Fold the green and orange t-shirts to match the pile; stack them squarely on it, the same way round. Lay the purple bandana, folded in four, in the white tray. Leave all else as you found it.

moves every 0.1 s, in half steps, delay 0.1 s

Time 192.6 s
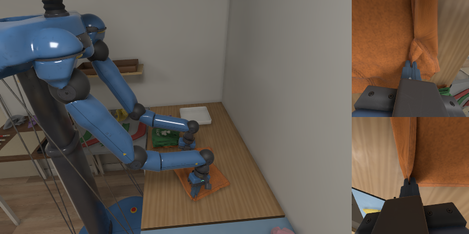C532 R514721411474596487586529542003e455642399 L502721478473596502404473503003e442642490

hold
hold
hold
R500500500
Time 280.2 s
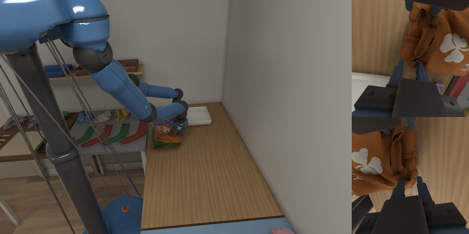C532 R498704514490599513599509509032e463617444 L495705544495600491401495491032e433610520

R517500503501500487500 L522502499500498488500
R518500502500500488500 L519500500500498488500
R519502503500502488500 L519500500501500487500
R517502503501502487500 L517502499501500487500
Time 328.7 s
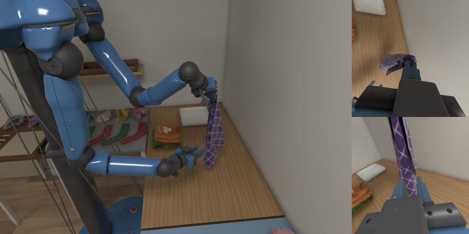C532 R526665434568521570572500430030e409630389 L540606450551570549586461468002e455606460

R523500517
R522502518
R519504519
R520506520
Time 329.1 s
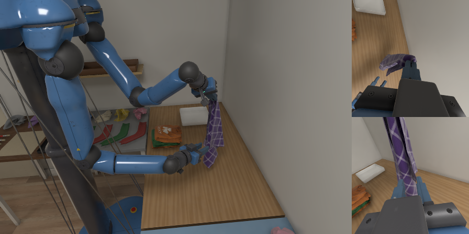C532 R530665438567522570572500431030e415631389 L541606450551571549586461468002e455606460

R519506522
R518506521
R515506517
R512506515499500502497
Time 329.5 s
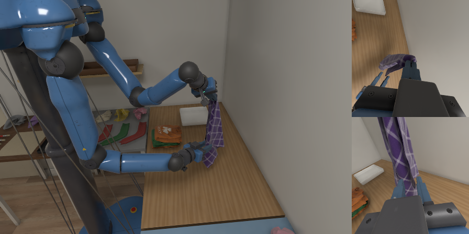C532 R534666442568522570572500431030e419631389 L541606450551571549586461468002e455606460

R508504510497500501497
R505504508500500500500
hold
hold
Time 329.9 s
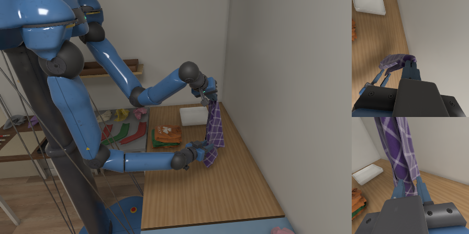C532 R536667445567523570572500431030e421631390 L541606450551571549586461468002e455606460

hold
R500498500500500500496
hold
R500500500498500499494
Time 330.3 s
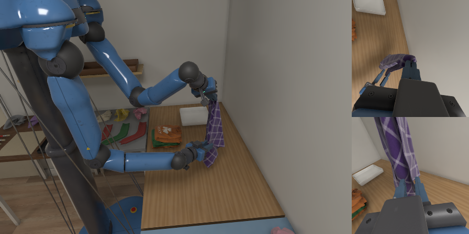C532 R537667445567523570572500431023e422631390 L541606450551571549586461468002e455606460

hold
R500500500500500500500
hold
R500498500500500500495
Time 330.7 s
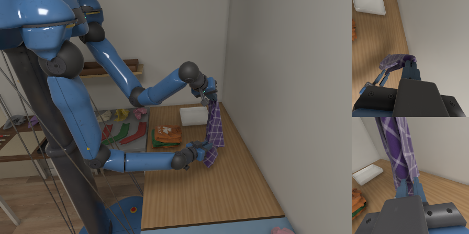C532 R537667445568523570572500431017e422631390 L541606450551571549586461468002e455606460

hold
hold
hold
R498500499500500500496
hold
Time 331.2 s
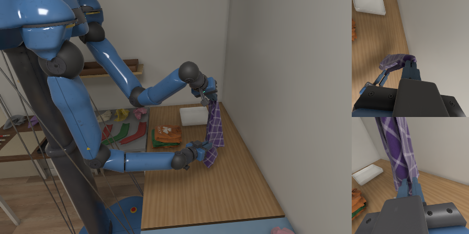C532 R537667445568523570572500431012e422631390 L541606450551571549586461468002e455606460

hold
hold
R500500500500500500495
hold
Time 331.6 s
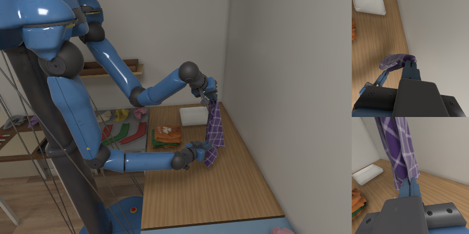C532 R537667445568523570572500431002e422631390 L541606450551571549586461468002e455606460

hold
hold
R499498502
hold
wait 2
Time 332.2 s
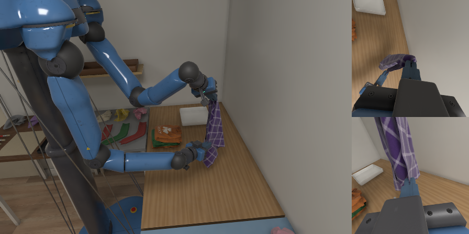C532 R536667445568523570572500431002e422631390 L541606450551571549586461468002e455606460

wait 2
R500492488494498498500 L497494505503508502500
R502486478486494496500 L492488509508518505500
R503482476484492495500 L490488512508520505500
R503482476484494495500 L490488512508520505500
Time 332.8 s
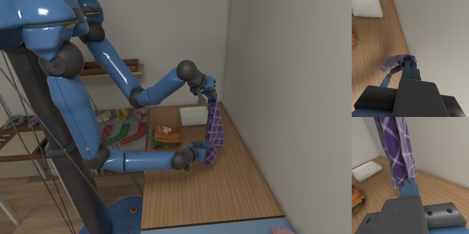C532 R537665441566527571574492434002e421631390 L539604452554570547583465457002e453608462

R503482476483494494500 L490490512510520506500
R504484479484494495500 L490492512510520506500
R505484482484494495500 L490494512510522506500
R503482483483492494500 L488494511510522506500
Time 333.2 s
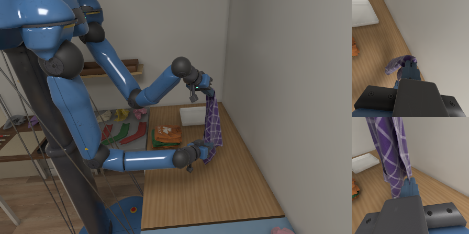C532 R538661436564533570577481439002e421631390 L537602454558569543576473442002e451611464

R503482483483492494500 L487494513510520506500
R505482484484494495500 L486496515510520506500
R506484487484494495500 L486498515508522505500
R505484489484494495500 L484498514508522505500
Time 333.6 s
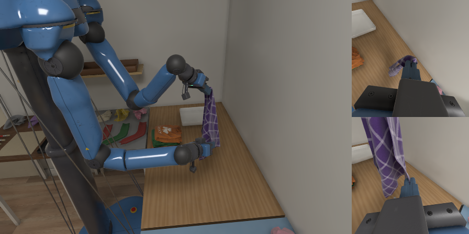C532 R539658433562538569579472445002e423631390 L534601457561569539568480430002e449613466

R504484490484494495500 L484498514511520505500
R503484492484492495500 L484498514510520506500
R503484495484492495500 L483498515510520506500
R504484498483494494500 L483500515510520506500
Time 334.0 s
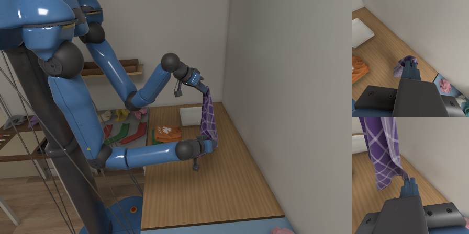C532 R540654431560545567580461454002e425631390 L530601461564569534555490417002e445617470

R504484500482492495500 L482502517510520506500
R504484500483488497500 L481502519507518507500
R505484503482488495500 L478504519507516507500
R505484503482488495500 L478506519510516506500
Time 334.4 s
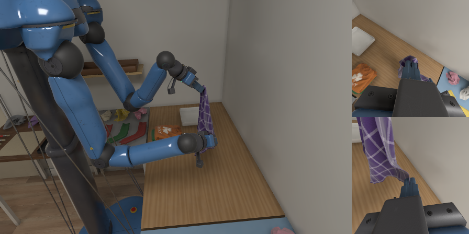C532 R541651431557551565581454465002e427631390 L527601464565570529544497410002e442619473

R504484505483488497500 L476510520510518506500
R506484506483488494500 L474510522509518508500
R505482508483488494500 L473512523509516508500
R505484508483488497500 L472512522509516508500
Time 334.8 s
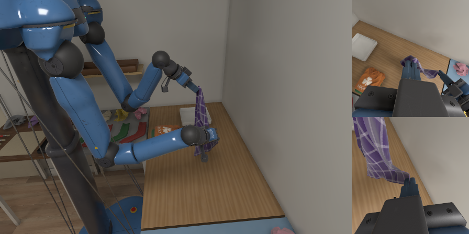C532 R542647433553558562582446481002e433630390 L521604469565572526530507405002e437623478

R507484507482488495500 L472514522507516507500
R506484509482488495500 L472516522508516505500
R506486509483488494500 L473516521510518506500
R505486508483488494500 L474516519509518508500
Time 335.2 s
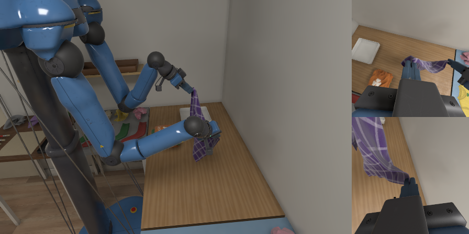C532 R544644434550564559581441496002e438629391 L514607474564574522517514403002e430626483

R505486508483490497500 L475516517509516508500
R505486508483490497500 L475516517509516508500
R503490507482488495500 L476518516509518508500
R503490507482488495500 L477518514508518505500
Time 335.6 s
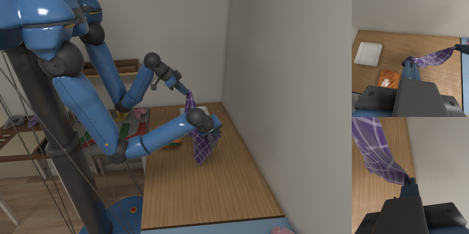C532 R545641436547570554578439511002e443628393 L509611478562576519503522402002e425628487

R502490508485486498500 L479516510507516507500
R502488508487484499500 L479516510508514510500
R503490507487484499500 L480518509508514510500
R501492506487486499500 L482520510507516507500
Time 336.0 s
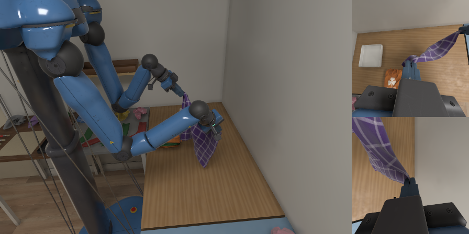C532 R545639437543575551576439525002e446627394 L505615480560579516491527404002e421629489

R500492507486486500500 L482522510507516507500
R500490507486484500500 L480522509508514510500
R502490508487484499500 L480522509508514510500
R502492508487484499500 L482522510506516509500
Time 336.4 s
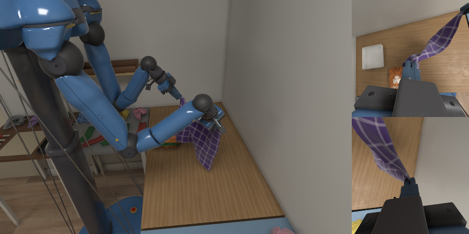C532 R545637439538580547572442539002e452625396 L501620482556582514478531407002e416630491

R500492507486484500500 L483524508506516509500
R500492507486486500500 L482524505508516510500
R500492507487486499500 L482526505508516510500
R500494507488484500500 L484526506508514510500
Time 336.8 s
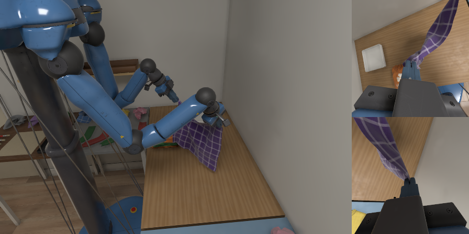C532 R546636441533585542565447555002e457622399 L496626484551585512463534414002e410631494

R500494507487484501500 L485526505507514507500
R500494507486486500500 L483528504507516507500
R500494507487486499500 L483528504506516509500
R498496506487486499500 L486526503506514509500
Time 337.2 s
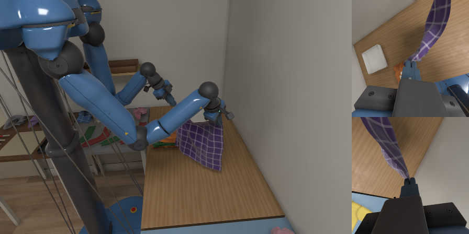C532 R546635442528589537558454567002e461620401 L493632485547587511451536421002e405631495

R500496504491490499500 L493516500504508505500
hold
hold
hold
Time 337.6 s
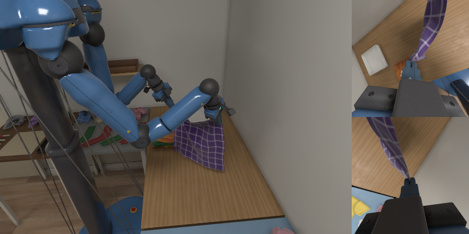C532 R546634443527590534555456571002e462619402 L492635485546588511448537423002e404631496

hold
hold
hold
hold
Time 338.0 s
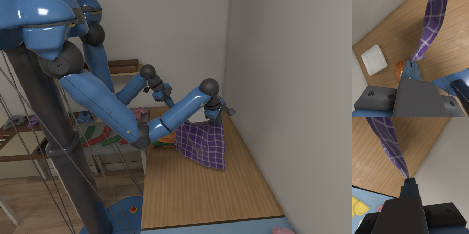C532 R546634443527590535555456571002e462619402 L492634485546588511448537423002e404631496

hold
hold
hold
hold
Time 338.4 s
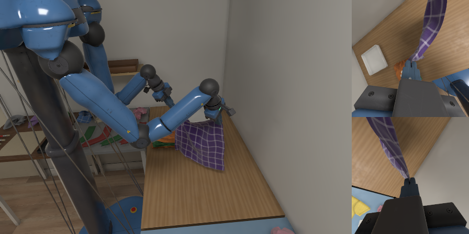C532 R546634443527590535555456571002e462619402 L492634485546588511448537423002e404631496

hold
hold
hold
hold
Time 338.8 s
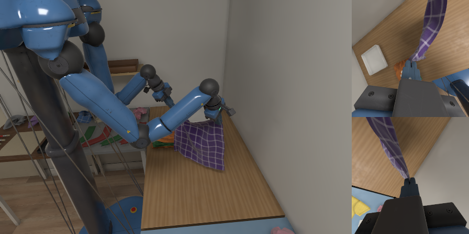C532 R546634443527590535555456571002e462619402 L492634485546588511448537423002e404631496

hold
hold
hold
hold
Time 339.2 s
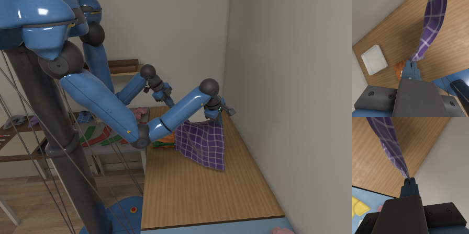C532 R546634443527590535555456571002e462619402 L492634485546588511448537423002e404631496

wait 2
R500514500 L499514502501500503500
R503530499499500502500 L498530503502500504500
R504534498498500503500 L496534502502500504500
R502530497496500502500 L497530501500500504500
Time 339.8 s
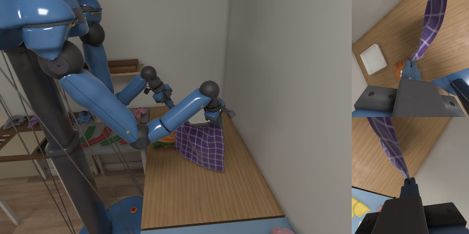C532 R546637443526590534555457571002e462620402 L492638485544589512447536423002e403631496

R499528497 L497528501500500504500
R499526497497500501500 L494526501500500504500
R500524496496500502500 L493524500500500504500
R499522494 L494522498
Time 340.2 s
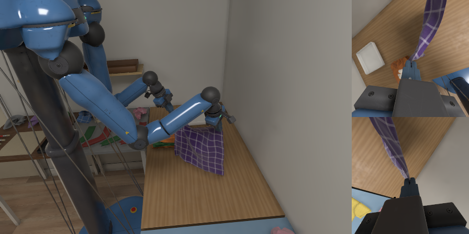C532 R546645442525591532556459572002e460620402 L491645485541591512446534423002e399631497

R498518492498500503500 L493518496501500503500
R494516487498500503500 L490516494500500504500
R489514484498500503500 L485514486498500503500
R485514479 L481512481498500503500
